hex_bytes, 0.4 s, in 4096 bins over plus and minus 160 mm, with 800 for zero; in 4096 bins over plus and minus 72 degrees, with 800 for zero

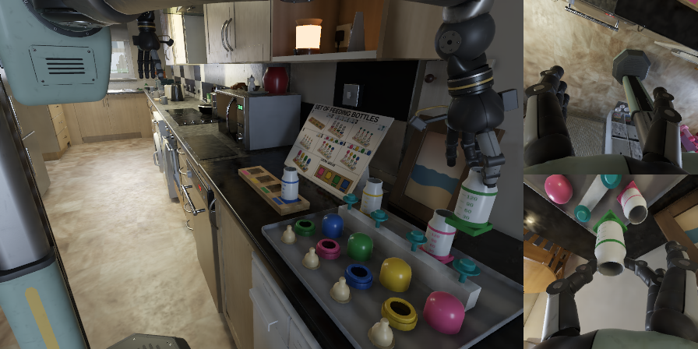R 393 178 456, 33 94 -10, 27 0 96, 34, tips 0 -27 145, 23 83 143, 0 25 146, -23 78 145. L -410 30 1101, 0 100 1, 63 1 -77, 126, tips 0 76 145, 23 -74 147, 0 -74 147, -23 -74 147. Base. Camera 1331, 0 37 93, 100 0 0

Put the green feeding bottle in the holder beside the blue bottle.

AD49E34B9800800800D768008008008007BD818800800800800800800800800800800800800000800800800800800800800800800800800800800800800
